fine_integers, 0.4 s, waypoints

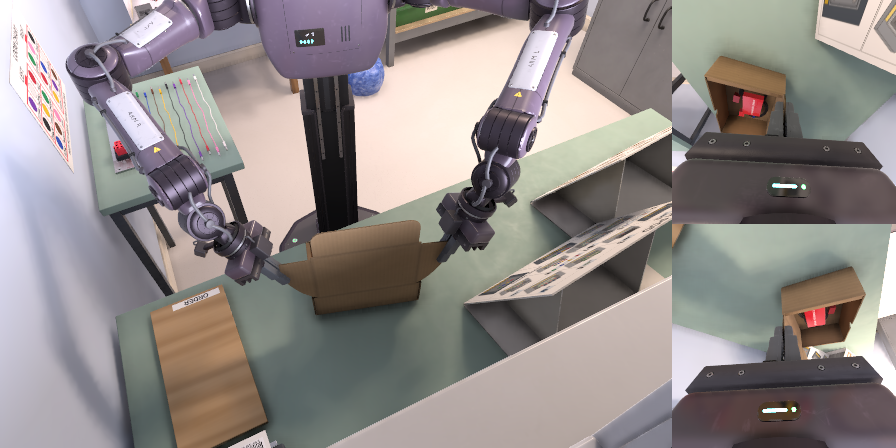R 582 -144 1001, 12 56 -82, -98 21 0, 2. L 576 178 1002, 10 -36 -93, 97 25 0, 2. Base. Camera 1085 -45 1764, -63 2 -78, 10 99 -6
58216,-14407,100066,-16409,20398,5142,205,57617,17794,100210,17281,22272,-3288,228,0,0,0

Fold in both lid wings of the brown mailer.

56562,-13708,100110,-12824,22392,4034,8,56145,17095,100203,13445,24442,-2631,21,-5,0,4
